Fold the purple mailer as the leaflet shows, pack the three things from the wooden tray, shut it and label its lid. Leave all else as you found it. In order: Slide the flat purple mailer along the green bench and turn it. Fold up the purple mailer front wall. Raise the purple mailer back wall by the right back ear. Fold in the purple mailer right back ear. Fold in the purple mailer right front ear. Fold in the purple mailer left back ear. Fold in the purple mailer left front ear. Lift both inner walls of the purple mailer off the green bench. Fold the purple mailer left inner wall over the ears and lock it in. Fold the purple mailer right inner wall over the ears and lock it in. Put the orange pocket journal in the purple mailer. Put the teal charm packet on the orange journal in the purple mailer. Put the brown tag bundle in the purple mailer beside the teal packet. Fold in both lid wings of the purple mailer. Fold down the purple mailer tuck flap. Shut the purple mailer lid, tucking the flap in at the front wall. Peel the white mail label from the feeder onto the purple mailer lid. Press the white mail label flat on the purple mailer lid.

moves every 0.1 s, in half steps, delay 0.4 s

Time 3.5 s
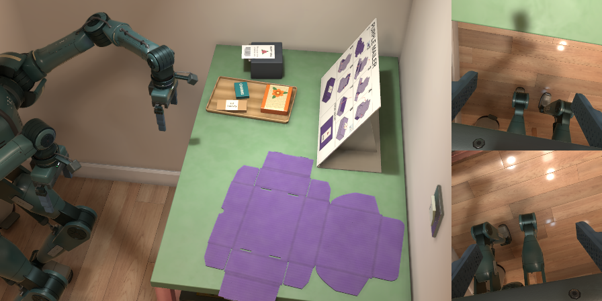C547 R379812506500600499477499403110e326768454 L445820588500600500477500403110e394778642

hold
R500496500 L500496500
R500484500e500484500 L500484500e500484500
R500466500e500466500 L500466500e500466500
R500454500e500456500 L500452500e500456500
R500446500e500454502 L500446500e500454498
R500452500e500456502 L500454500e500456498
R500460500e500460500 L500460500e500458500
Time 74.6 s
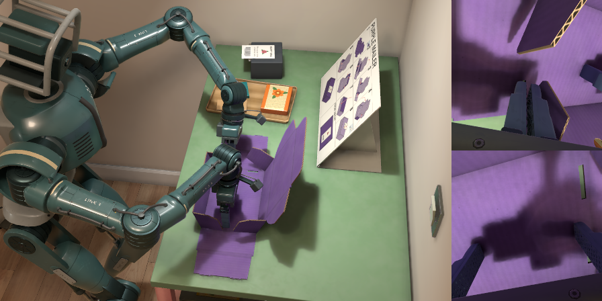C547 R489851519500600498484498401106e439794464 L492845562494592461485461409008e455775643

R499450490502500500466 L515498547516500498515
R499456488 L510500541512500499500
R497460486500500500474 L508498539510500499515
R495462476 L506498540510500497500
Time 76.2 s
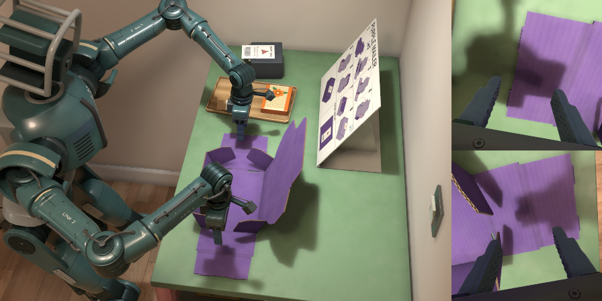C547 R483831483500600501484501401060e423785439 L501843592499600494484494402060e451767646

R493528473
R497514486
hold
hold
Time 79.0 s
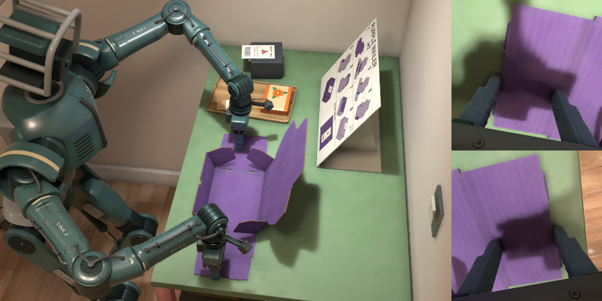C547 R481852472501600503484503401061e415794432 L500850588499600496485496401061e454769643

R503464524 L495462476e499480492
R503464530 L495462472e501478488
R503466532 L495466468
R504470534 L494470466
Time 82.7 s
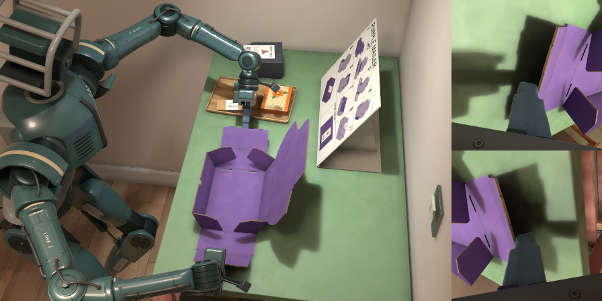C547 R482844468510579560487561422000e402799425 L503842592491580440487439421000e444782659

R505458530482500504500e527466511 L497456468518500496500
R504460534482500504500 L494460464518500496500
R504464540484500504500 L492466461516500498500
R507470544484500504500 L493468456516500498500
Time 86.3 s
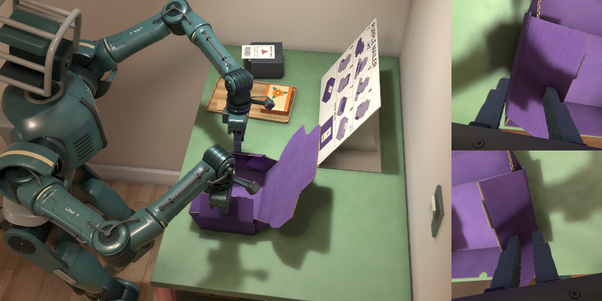C547 R487821496503599514484515402015e427781443 L498821556499599489484489402041e457756624

R498492478498486498500 L500500500502500500500
R499482494496478496514
R500474504494470497500
R501470510494466497508 L500502500
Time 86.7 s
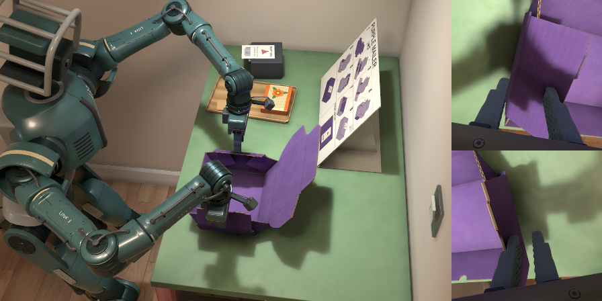C547 R485822485503599514485514402015e421782437 L498822556499599489484489402040e457756624

R501468512494464497500
R501472510494464497506
R503482510494466499500
R503492512496466498506
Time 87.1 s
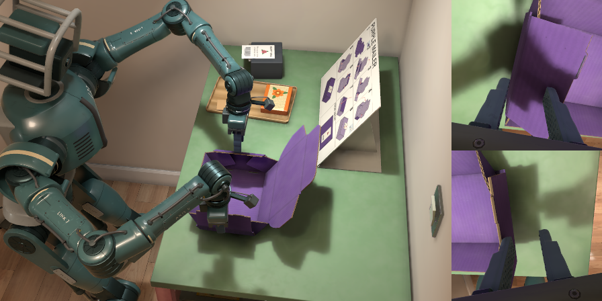C547 R485819483502599511501511401030e421780437 L498822556499599490484490402041e457756623

R503502514496464498500e507494509
R503508514496464498505e507496509
R503510514498464498500e507502507
R503510514498464498506e507506507
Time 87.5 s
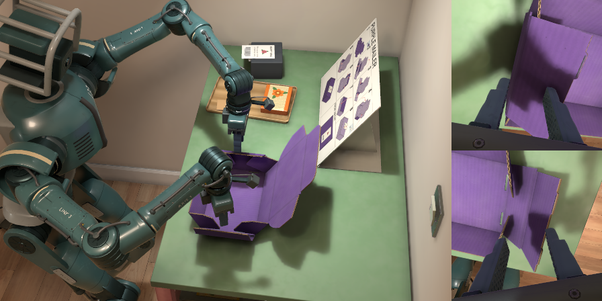C547 R485813485501600507528507404044e424777440 L497822556499599490484490402041e457756623

R503510514498464498500e507500509
R503510514498464498505e507502509 Le498498498
R503508514498464498500
R501508514498464498505
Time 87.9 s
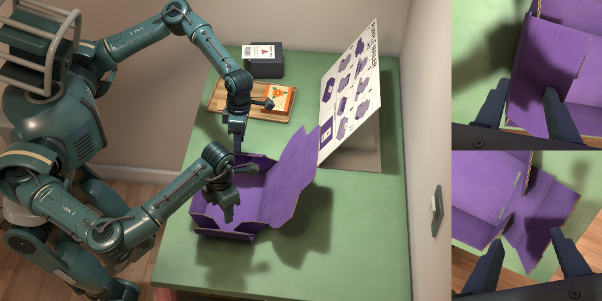C547 R486814488500600505553504415055e426777442 L497822556499599490484490402041e457756623

R503510512498466498500
R503510512498466498506
R503510514498464498500
R503508514498464498505
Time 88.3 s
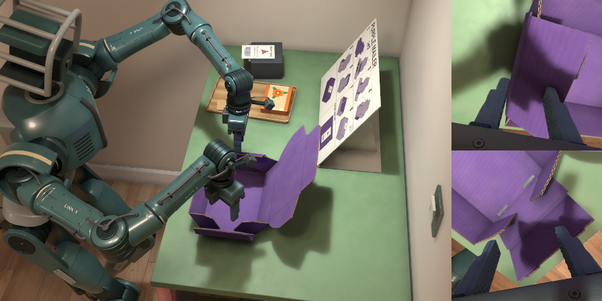C547 R486816491500600504574503433066e428777444 L498822556499599490484490402040e457756623

R503508514498464498500
R503512512496466498503
R503524510498474498500
R503536508500482500500
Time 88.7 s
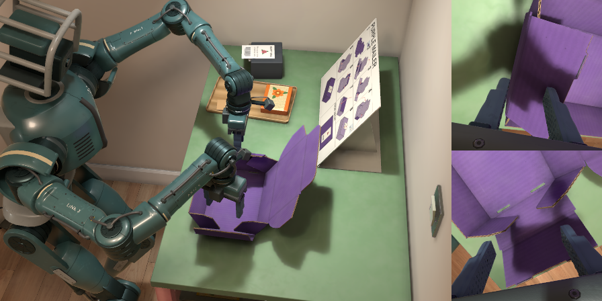C547 R487818494500600502590501456077e429779446 L497822556499599490484490402041e457756623

R500534502500490500500
R500526500e498506496
R500514500
hold
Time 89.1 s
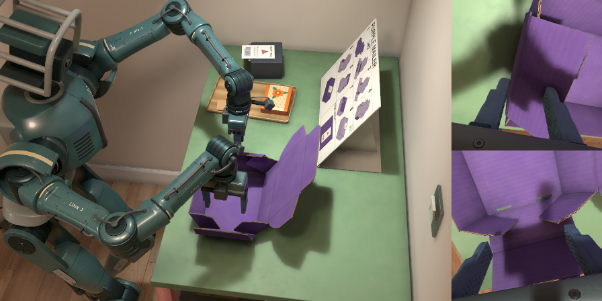C547 R488822497500600500598500479085e431780448 L498822556499599490484490402041e457756623

hold
hold
R502502498500502500505
R502506498500502500517
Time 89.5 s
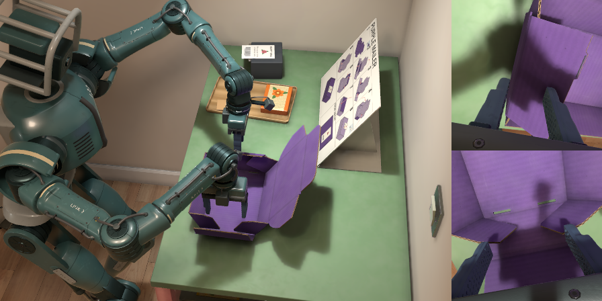C547 R488827497500600500599500484085e431782448 L498822556499599490484490402041e457755623

R502514496500502500500
R502518496498504500500
R500520498
R500520500500500500485
R500516502
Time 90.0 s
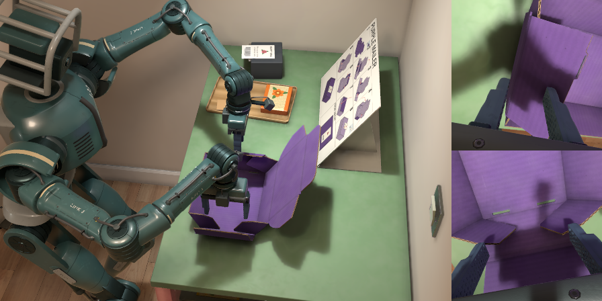C547 R488828497500600500599500483098e431782448 L497822556499599490484490402041e457755623

R501514506500500502475
R501512508
R501512510500500502480
R501514510
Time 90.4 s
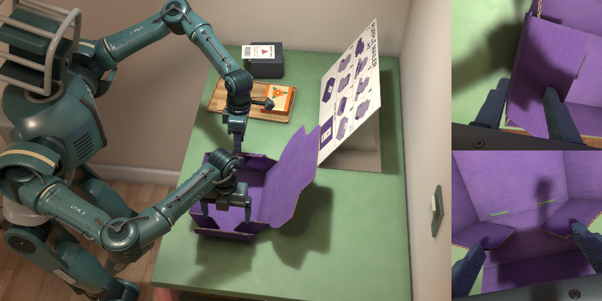C547 R488832496501600500598499481099e431784448 L497822556499599490484490402041e457755623

R501514508500500502483
R499514508
R501514508500500502484
R501514510
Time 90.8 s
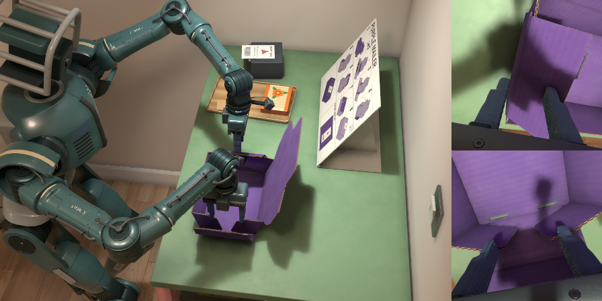C547 R488833498501600499598499481065e431785449 L497822556499599490484490402041e457755623

R501514508502500500484
R501514506
R500512504500498500492
R500512502
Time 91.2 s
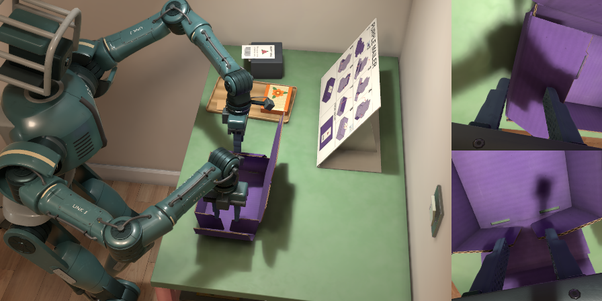C547 R488835499500600499598500481039e432786450 L497822556499599490484490402041e457755623

R500510500
hold
hold
hold
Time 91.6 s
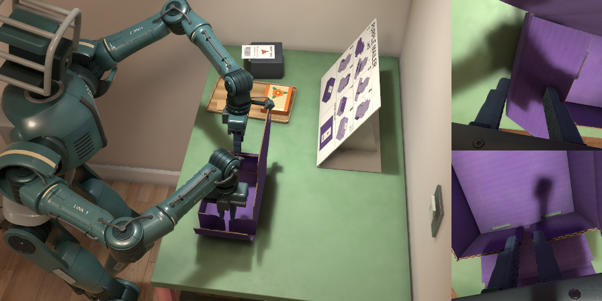C547 R488836501500600500598500481017e432787450 L497822556499599490484490402041e457755623

L503506494502502500500
L502510486504502500504
L504518479506502499500
L506522479506504499516
L507524487508502497500
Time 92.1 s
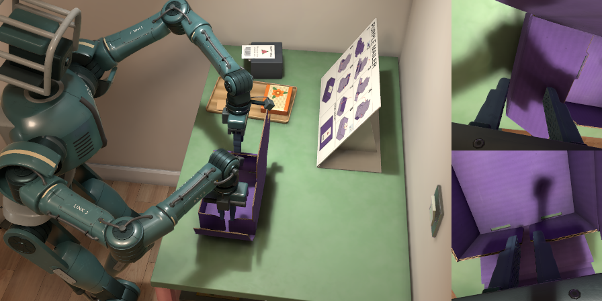C547 R488837501501600500598499482017e432787450 L497822556499599490484490402041e457755623

L506524497508500497516
L508528503508500499500
L509532505506500499507
L509540509
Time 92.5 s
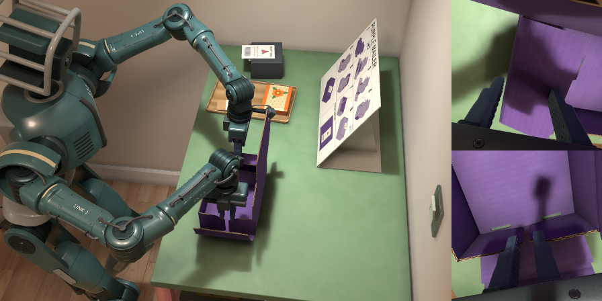C547 R488837501501600500598499482017e432787450 L498825553499600495482494402056e458757618

L509544509502500498493
L507546509502500496500e502512500
L507542509501500490483
L507530505498500480500
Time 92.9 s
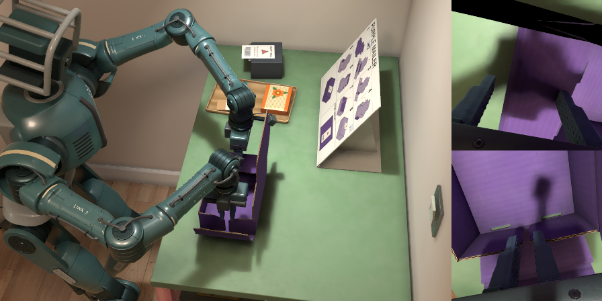C547 R488837501501600500598499482017e432787450 L499831553500600499482499402072e460759615

L506522503495498470486
L504516502492500467500
L504512500494500466485e494496523
Re500496500 L506510501495500468500e496500521
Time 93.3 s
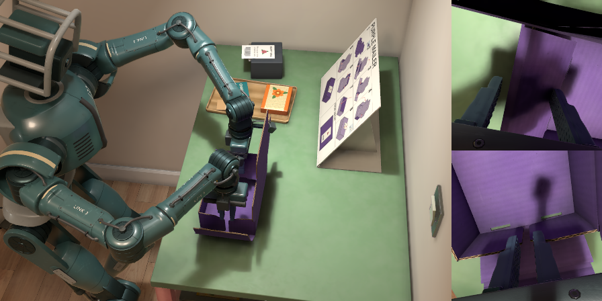C547 R488837501501600500598499482017e432787450 L501840555506600500481501402055e460762615

L508508503495500472485e498504518
L508506503495500472500e500514522
L508508503495500474491e502524522
L508510503496500480500e503522512
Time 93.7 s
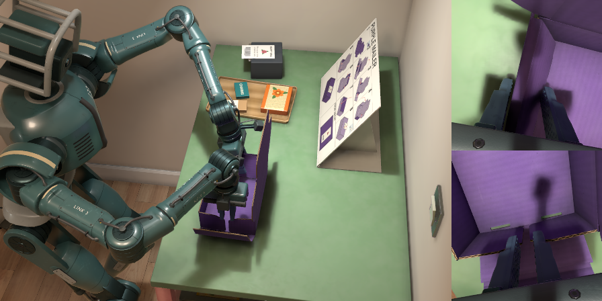C547 R488837501501600500598499482017e432787450 L502843555530595495482501402032e459760620

L508510501499500488490
L506512501501498494491
L504512500502498498492
L504512500502498500493
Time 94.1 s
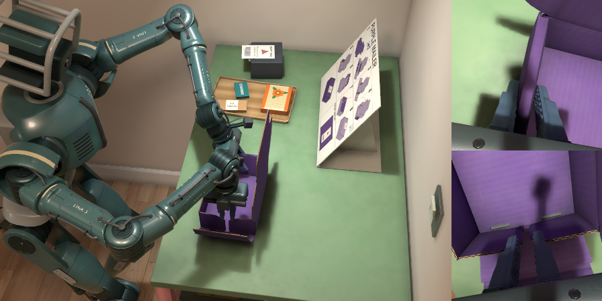C547 R488836501501600500598499482017e432786450 L503844556549587490481500402019e459762625

L504512498502500500493
L504512498502500500494
L504512496502498502495
L504512496502498502495
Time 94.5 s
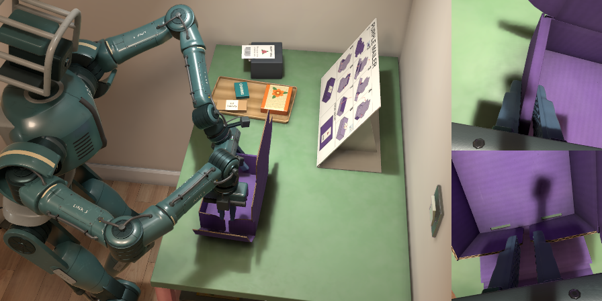C547 R488836501501600500598499482017e432786450 L503844556552585490481500402013e459763626

L504512496500498502495
hold
hold
L504516498502498502508
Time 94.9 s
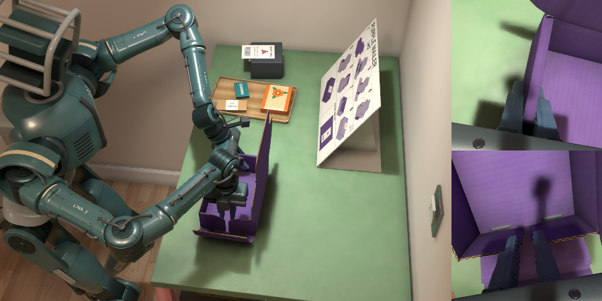C547 R488837501501600500598499482018e432786450 L504844556553584490481500402009e459763626

L504520498
L502526500504498500508
L502528502510498499500
L503526508518498498500
L503526512526498497508
L503530514526496495508e511518471
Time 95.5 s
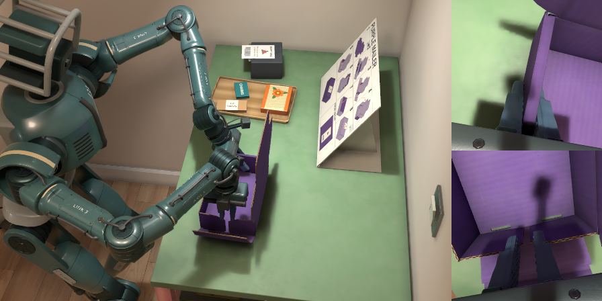C547 R488836501501600500598499482018e432786450 L504845556552585490481500402010e459764626

L503532514520496498508e512528477
L503534514516494498508e510522479
L503534512514496499508
L503534512512496499508
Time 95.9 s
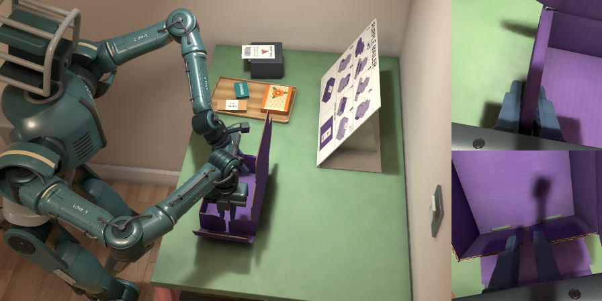C547 R488837501501600500598499482018e432786450 L504846557554584498480511403015e460764622

L503532512510494499508
hold
L503530512506496497511
hold
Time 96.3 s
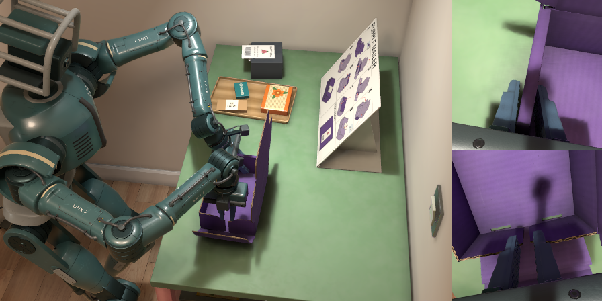C547 R488837501501600500598499482018e432786450 L504847557555584502480516403019e461766621

L503530508
hold
hold
hold
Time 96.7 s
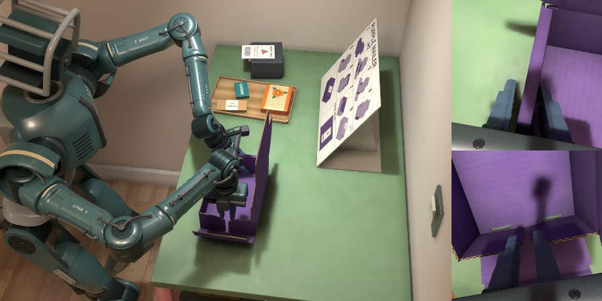C547 R488837501501600500598499482017e432786450 L504847558555583505481518403029e461766620

L502528504
L502524502498498500500
L502518500492498501500
L502506496484500502500
L501496492478500502500
L501490492480500500500
L501488494486502500500
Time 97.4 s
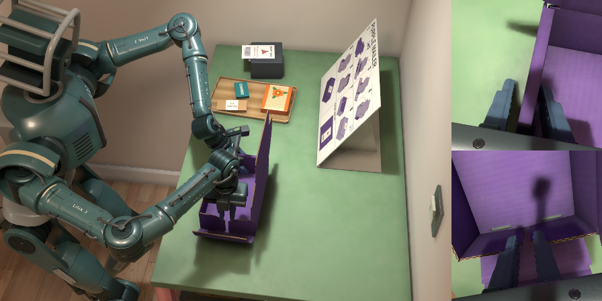C547 R488837501501600500598499482017e432786450 L504847558554584505482517403029e461766620

L502492496
L502496498498500500500
hold
hold
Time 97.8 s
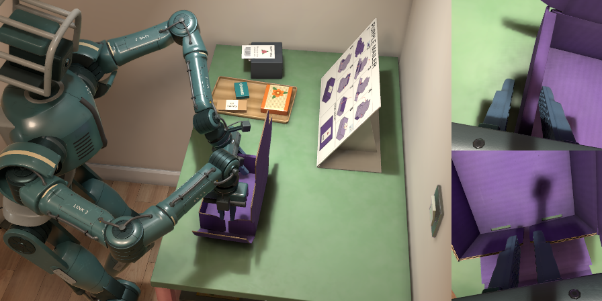C547 R488837501501600500598499482017e432786450 L504846556552585494482504402030e460767626

hold
hold
L502504500
hold
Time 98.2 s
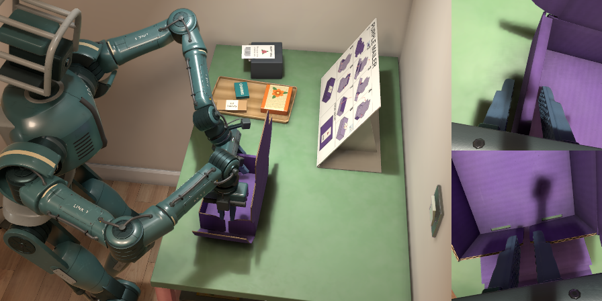C547 R488837501501600500598499482017e432786450 L504845556552585491482500402030e459767628

L500504500
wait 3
L502500500500500500494
hold
L502502500500500500494
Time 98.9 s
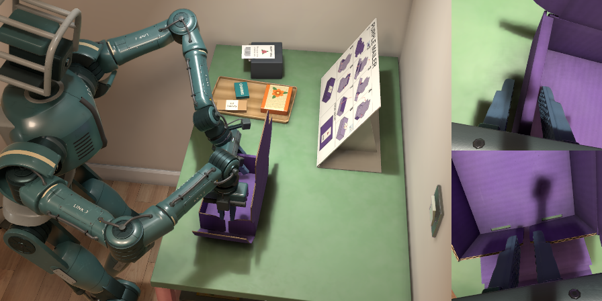C547 R488837501501600500598499482017e432786450 L504845556552585491482501402030e459767627

L500502500
L500502500500500500494
hold
L500500500500500500495
hold
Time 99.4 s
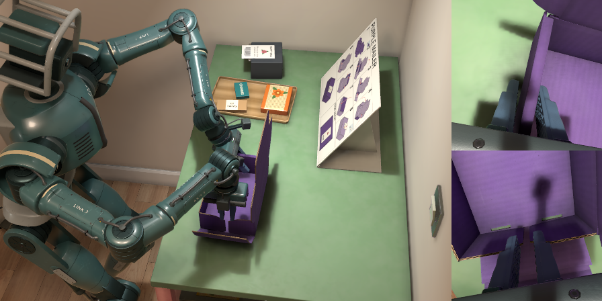C547 R488837501501600500598499482017e432786450 L504845556552585491482501402020e459767627

L502502500500500500497
L502502500
R500502500500502502500 L502500500500498500497
R498490498
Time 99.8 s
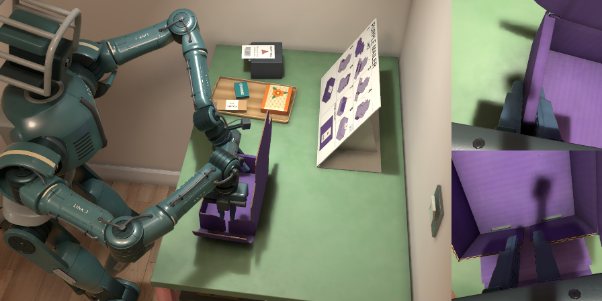C547 R488837501501600500598499482017e432786450 L504845556552585490481500402011e459767628

R497466494500506500503
R497436488500514500500
R494424483500522500500
R494430479502528502500
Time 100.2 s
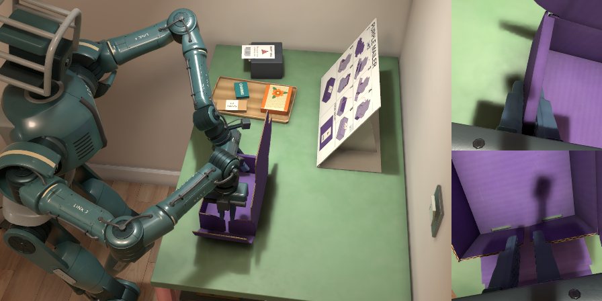C547 R488837501500600500598500481017e432786450 L504845556552585490481500402010e459767628

R493448473504532502496
R493470469504534502500
R492488467506534501497
R492496465508534503500
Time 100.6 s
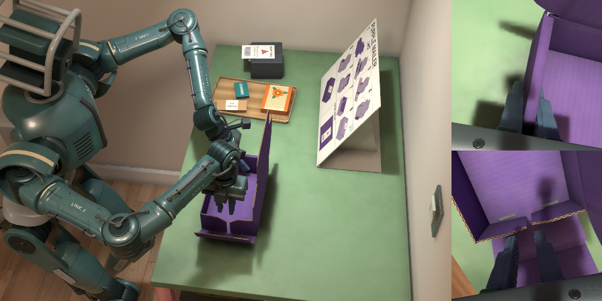C547 R487825498500600500596500471020e431781449 L504845556552585490482500402009e459767628

R492500465508534503497
R492500465508536501500e475500473
R492500465508536501500e471498471
R492498465508534501500 Le500494496
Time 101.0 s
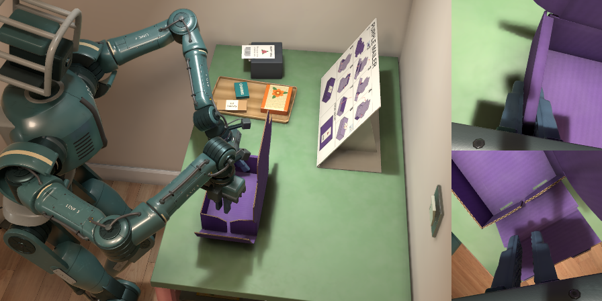C547 R486817492500600503585502448013e428779444 L504845556552585490482500402009e459767628

R492498465508534503497
R492498465508536503500
R492502467508536503497
R495506472508534503500
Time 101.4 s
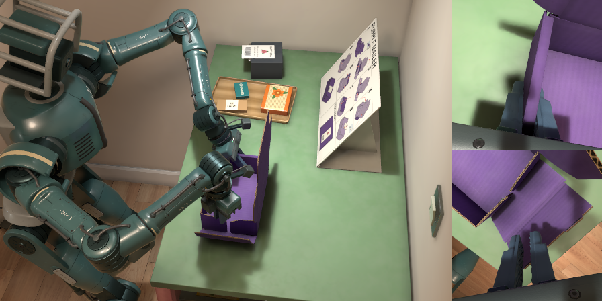C547 R484817484501600510568507427010e422779438 L504845556552585490482500402009e459768628

R496514480511534505500
R497520488513532505500
R499526494515532506500
R500528496515532506500
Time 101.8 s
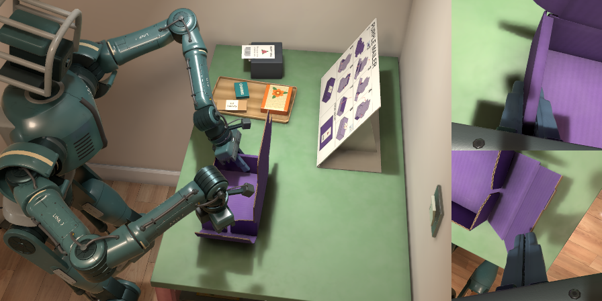C547 R482817476502599515546513412000e416780433 L504845556552585490482500402009e459767628

R500530498515532506500
R500528498515532506500
R500528498515532508500
R500528496515532508500
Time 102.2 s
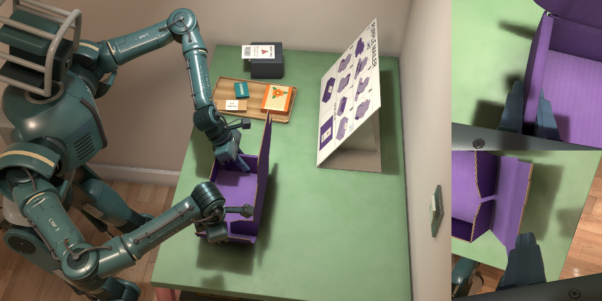C547 R482821473504597524522522405000e412783430 L504845556552585490482500402009e459767628

R502524498513528505500
R502518498508520503500
R500510498506512503500
hold
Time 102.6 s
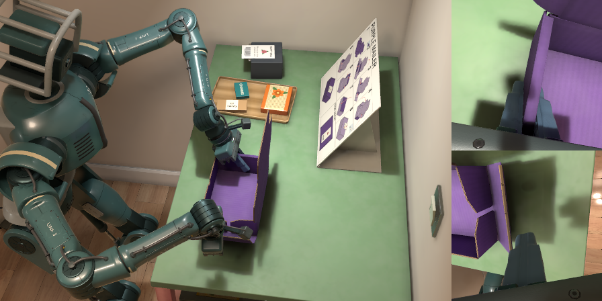C547 R481827473506594533496533406000e409788428 L504845556552585490482500402009e459767628

hold
hold
hold
hold
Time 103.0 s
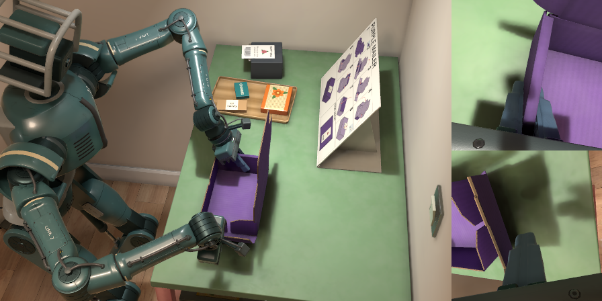C547 R482831472508592539480540410000e406790426 L504845556552585490482500402009e459767628

hold
L500498500
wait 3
R503496510498500500500
R506490521
R510480535496498500500
R513474545494496501500e534482520
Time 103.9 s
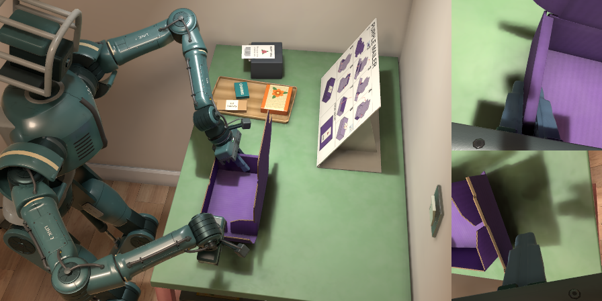C547 R482831472508592539480540411000e406790426 L504845556552585491482500402009e459767628

R513472551494496501500e535480522
R515472551494498501500e535482524
R513478551492498501500
R514482553488498503500
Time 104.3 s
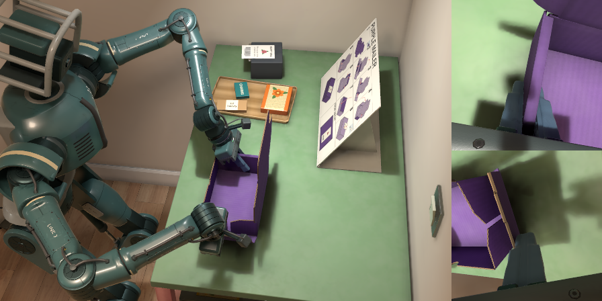C547 R483828478508593537481538409000e409789428 L504845556552585491482500402009e459767627

R512488555484500504500
R510494555480500504512
R510504551480500504500
R509512545484500504525
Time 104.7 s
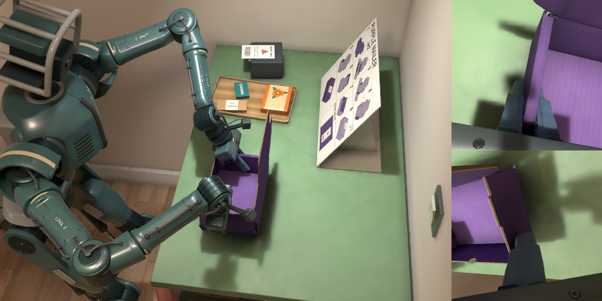C547 R486823489506595531482532407000e417785434 L504845556552585491482500402009e459767627

R508516533488500503500
R507518523488500501520 L498500498
R505520513490500501500
R505520508492500501517
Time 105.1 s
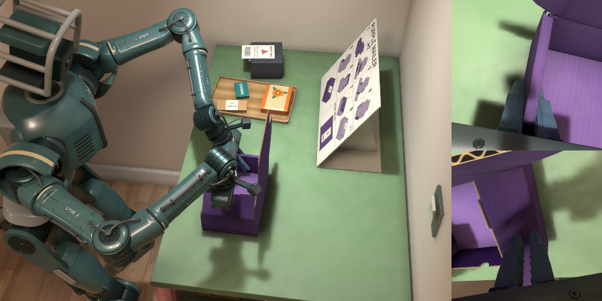C547 R489822501504598517482518403014e427781444 L504845556552585491482500402009e459767627

R504522500492500501500
R504522496490500503517
R503526492490502503500e503498506
R503528492492502501513
